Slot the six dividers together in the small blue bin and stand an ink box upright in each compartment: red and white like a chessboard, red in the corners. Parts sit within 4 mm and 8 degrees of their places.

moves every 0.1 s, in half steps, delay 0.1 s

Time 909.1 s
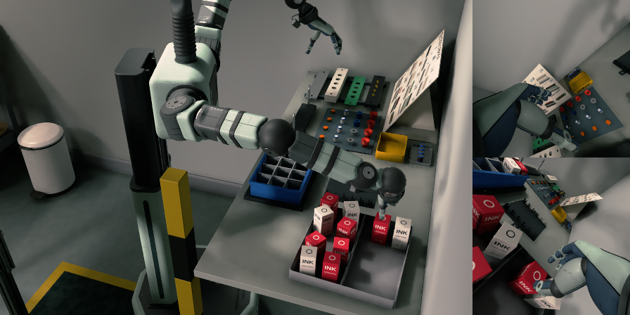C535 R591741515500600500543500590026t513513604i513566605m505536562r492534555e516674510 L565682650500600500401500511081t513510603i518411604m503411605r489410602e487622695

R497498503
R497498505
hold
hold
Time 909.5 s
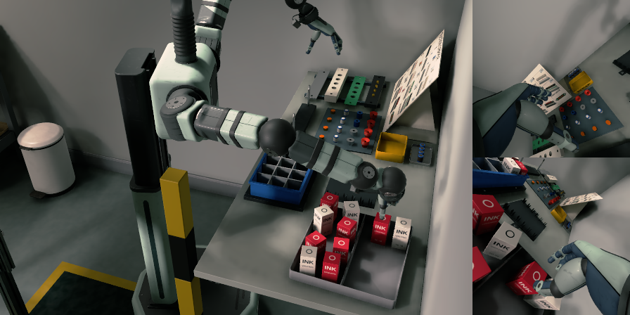C535 R591741515500600500543500590026t513513604i513566605m505536562r492534555e516674510 L565682650500600500401500511081t513510603i518411604m503411605r489410602e487622695

hold
R494512496t500497500i500504500
R493526490
R493532492i500503500
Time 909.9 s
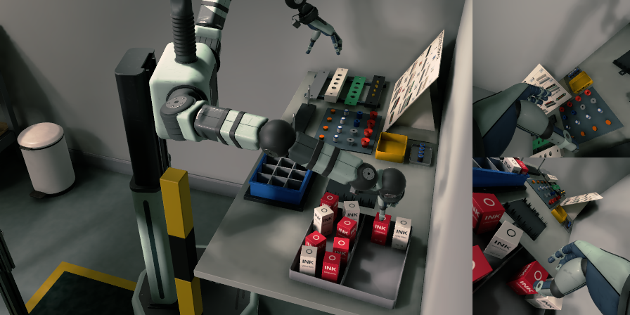C535 R591743514500600500543500590027t513512604i513567605m505536562r492534555e516674510 L565682650500600500401500511081t513510603i518411604m503411605r489410602e487622695

R495530497
R496518501
R496504501
hold
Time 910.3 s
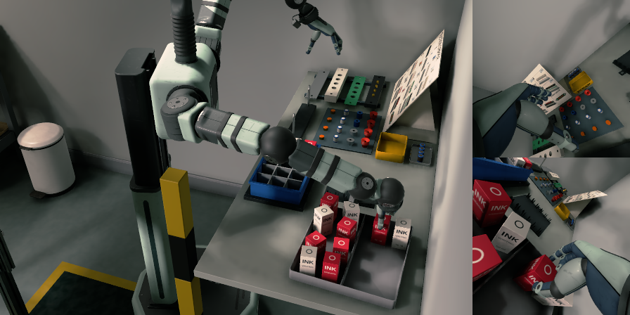C535 R591748513500600500543500590030t513510604i513569605m505536562r492534555e516679510 L565682650500600500401500511081t513510603i518411604m503411605r489410602e487622695

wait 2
Rt500502500i500498500
Rt500506500i500495500
hold
Rt500505500i500495500
Rt500501500i500499500
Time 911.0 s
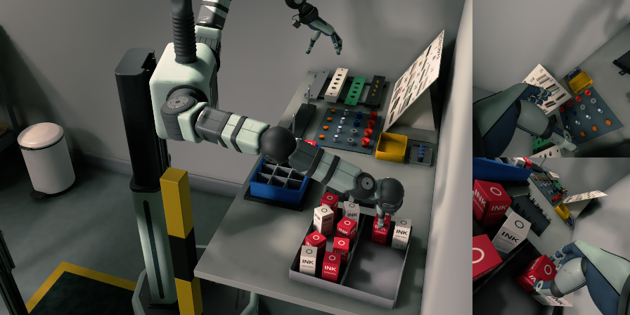C535 R591748513500600500543500590024t513514604i513565605m505536562r492534555e516679510 L565682650500600500401500511081t513510603i518411604m503411605r489410602e487622695

Rt501516497i501484497m500500499r500500499
Rt503531490i504469490m500500497r500500497
Rt505540483i506461482
Rt504536486i505465485m500500497
Rt504533488i503466487m500500497r500500498
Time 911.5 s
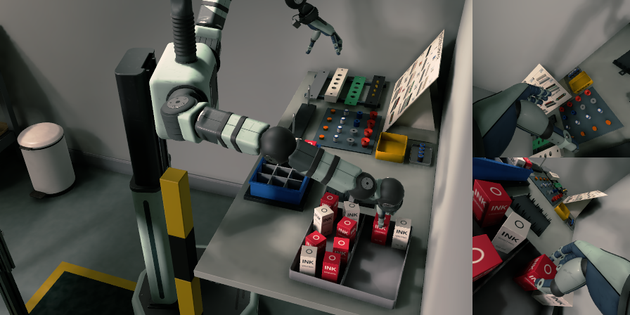C535 R591748513500600500543500590020t513517604i514563605m505536560r492534553e516679510 L565682650500600500401500511081t513510603i518411604m503411605r489410602e487622695

Rt503529491i503471490r500500498
Rt502522494i503477494m500500497r500500498
Rt501516496i503483496r500500498
Rt500512498i502488498m500500497r500500498
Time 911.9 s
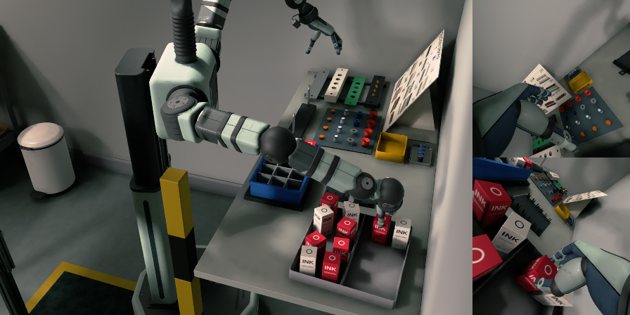C535 R591748513500600500543500590021t513517604i512563605m505536557r492534550e516679510 L565682650500600500401500511081t513510603i518411604m503411605r489410602e487622695

R497494503t500509499i502490499r500501498
R497476503t500507499i502493499
R496452501i501493499m500501499
R496424501i501492499r500501499
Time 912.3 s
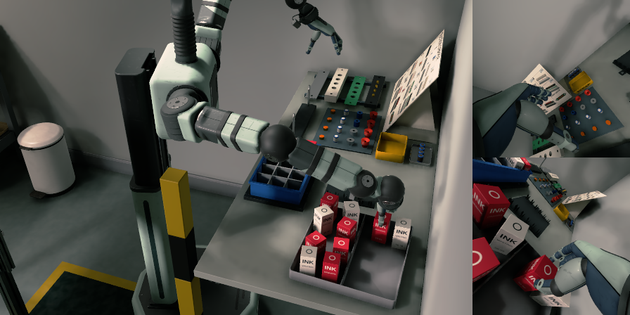C535 R591745514500600500543500590022t513515605i513563606m505536554r492535548e516678510 L566682650500600500401499511081t513510603i518411604m503411605r489410602e487622695

R495404504t500512498i501488498
R494394506t501518496i502482496
R487398517t501519495i502481495
R470430545498498501500t501520495m500500499
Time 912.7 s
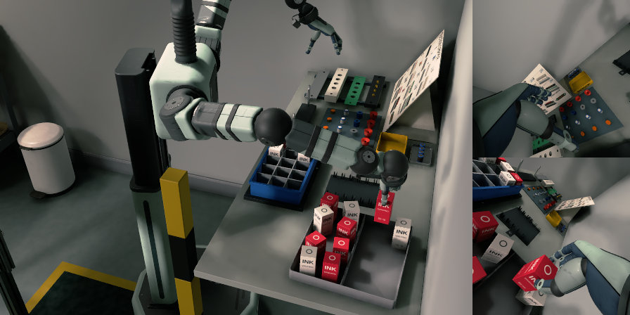C535 R590728514500600500543500590022t512516605i513563605m505537554r492536548e513665509 L565682650500600500401500511081t513510603i518411604m503411605r489410602e487622695

R452464572t501518496i502482496
R442486586i502483496e462426506
R441496590500498500500e466442507
R439500591
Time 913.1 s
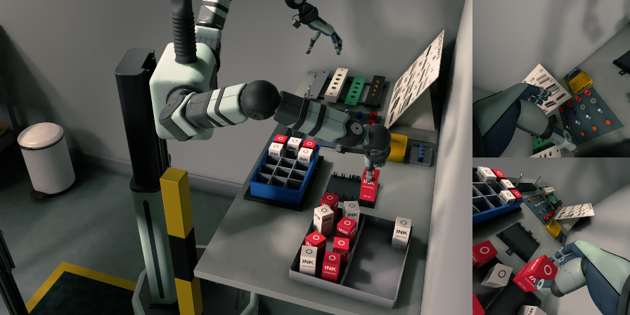C535 R581719530500600500543500590022t512516604i513563605m505537553r492536548e506648510 L565682650500600500401500511081t513510603i518411604m503411605r489410602e487622695

R441500590500496500500t501516497i501484497r500501499
R441500590
R441500590t502516497
R440500589501498502500t502515497i502485497
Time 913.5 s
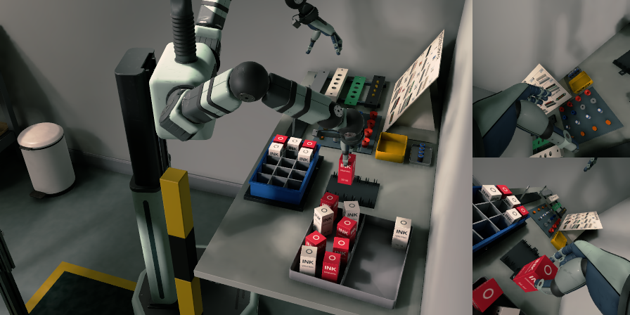C535 R569719549500600500541500591022t512516605i512563606m505537553r492537547e500637513 L565682650499600500401499511081t513510603i518411604m503411605r489410602e487622695

R440500589t501514497i502487497
R442500588500498500500t501512498i502488498
R440500589t500511498i501489498
R442500588500496500500t500513498i501487498
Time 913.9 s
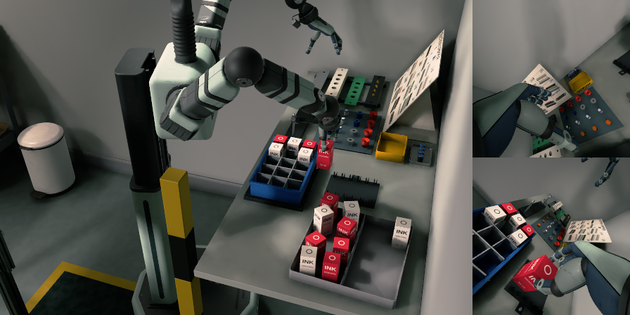C535 R557719569500600500540500592022t513516605i513563606m505537553r492537547e497631519 L565682650500600500401500511081t513510603i518411604m503411605r489410602e487622695

R442500588t501514497e503486535
R442500588500498500500t501515497i502486497e504488539
R440502589500498500500t501514497
R443510585t501512498i502488498
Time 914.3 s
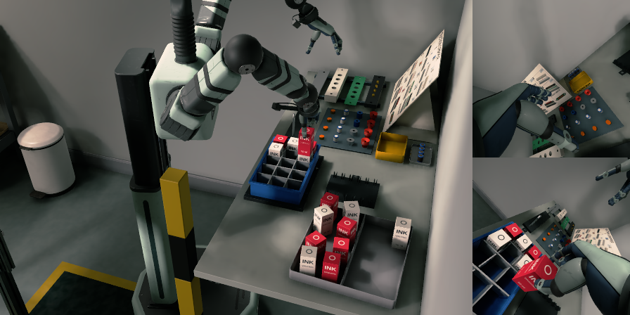C535 R545720589500600500538500592022t512516604i513563606m505537553r492537547e497627527 L565682650500600500401499511081t513510603i518411604m503411605r489410602e487623695

R450522575500498500500
R469538546t501515497i501486497
R486546515i501485497
R497536499502500499500
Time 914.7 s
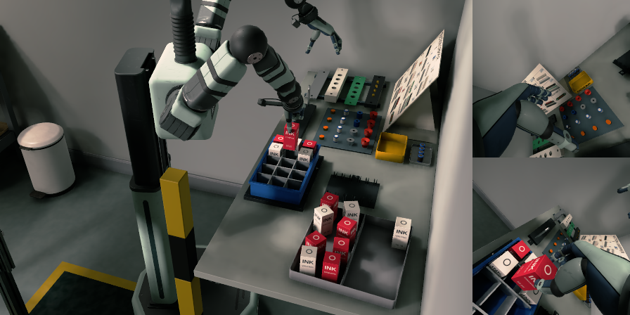C535 R537726602500600499537501593022t512516604i513563606m505537553r492537547e501626538 L565682651500600500401500511081t513510603i518411604m503411605r489410602e487623695

R499520496
R497508497
hold
hold
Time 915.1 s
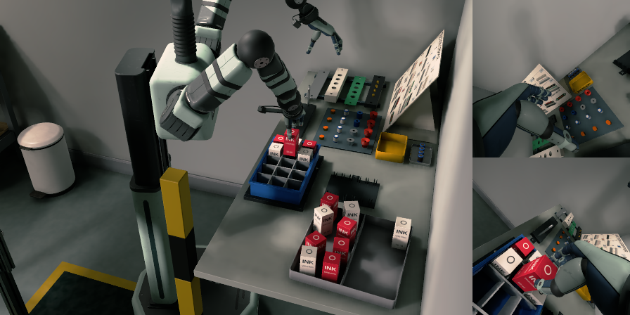C535 R537730602500600500537500593022t512516604i513563606m505537553r492537547e504629539 L566682650500600500401500511081t513510603i518411604m503411605r489410602e487623695

Rt501514497i501486497
hold
hold
R499498496
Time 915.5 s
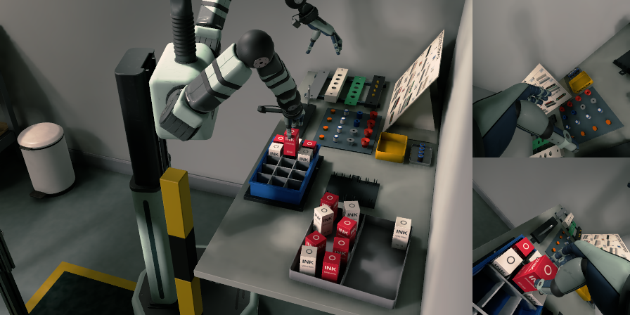C535 R537730602500600500537500593022t512516604i512563605m505537553r492537547e504629539 L565682650500600500401500511081t513510603i518411604m503411605r489410602e487623695

R499498496
hold
hold
R496508499503500501500
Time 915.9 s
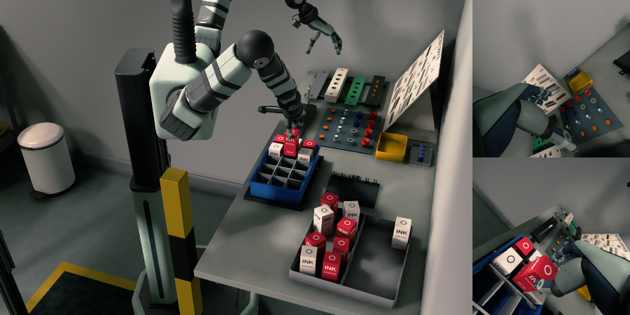C535 R537730601500600500537500593022t512516604i512563605m505537553r492537547e504629539 L565682650500600500401500511081t513510603i518411604m503411605r489410602e487623695

R494516500506500500500
R495524497
R497530497504502499500
R496542495506500498500
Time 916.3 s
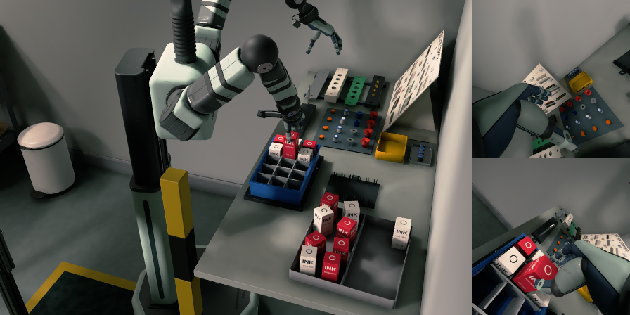C535 R537734602500600503537498593022t512516604i512563605m505537553r492537547e507632538 L565682650500600500401500511081t513510603i518411604m503411605r489410602e487623695

R494546496506500498500
R496540495504500499500
R497530497504500499500
R497524499
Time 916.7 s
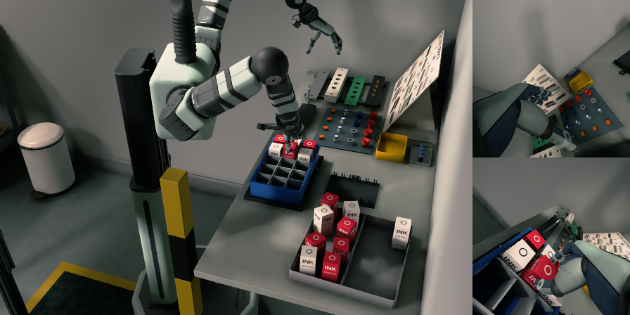C535 R536744601501600506537494593022t512516604i512563605m505537553r492537547e513639537 L566682650500600500401500511081t513510603i518411604m503411605r489410602e487623695

R497520499
R497510499
hold
hold
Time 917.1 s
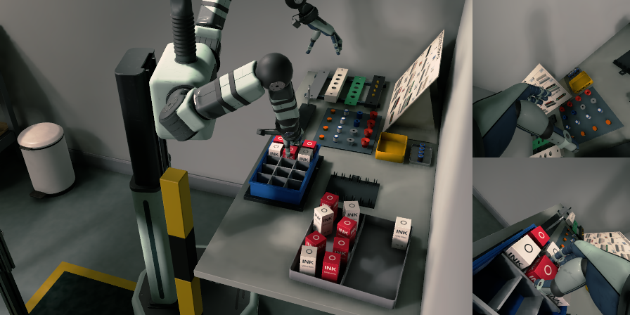C535 R536747601501600507537493592022t512516604i512563605m505537553r492537547e516643536 L565682650500600500401500511081t513510603i518411604m503411605r489410602e487623695

R497498499t500507499i501493499
Rt500501500i500499500
Rt500499500i500501500
hold
Rt500499500i500501500
Rt500499500i500501500
